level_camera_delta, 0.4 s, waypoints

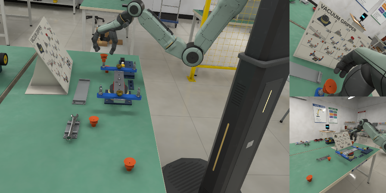R -153 440 1242, -6 100 5, -97 -7 22, 54, tips 19 20 149, 31 93 150, 8 93 149, -14 49 80. Base. Camera 1432, 6 48 87, 99 -11 0

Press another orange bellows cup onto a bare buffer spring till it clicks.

R501482344498460499499t500500500i500500500m500500500r500500499 B500500500
